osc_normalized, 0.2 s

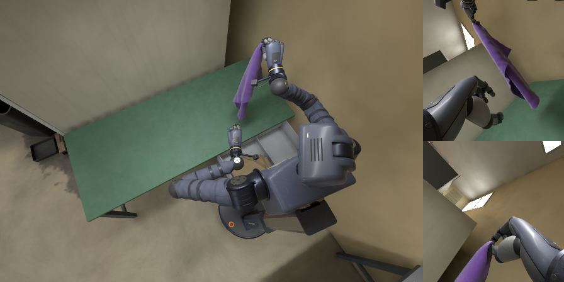R 615 -107 1562, 93 -18 -33, 33 -6 94, 0, tips 15 41 123, 17 50 124, 6 45 63, -10 43 56, -22 42 51. L 414 60 1183, 66 -25 -71, -66 25 -70, 25, tips 15 -19 125, 15 -75 126, 6 -44 74, -10 -40 66, -21 -39 60. Base. Camera 23 376 2183, 35 -15 -92, -36 -93 1

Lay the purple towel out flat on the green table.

[0.000, 0.000, 0.000, 0.000, 0.000, 0.000, 1.00, 0.000, 0.000, 0.000, 0.000, 0.000, 0.000, 0.000, 0.000, 0.000, 0.000, 0.000, 0.000, 0.000, 0.000, 0.000, -0.001, -0.004, 0.000, 0.001, -0.007, 0.000, 0.47, 0.000, 0.000, 0.000, 0.000, 0.000, 0.000, 0.000, 0.000, 0.000, 0.000, 0.000, 0.000, 0.000, 0.000, 0.000, 0.000, 0.000, 0.000]
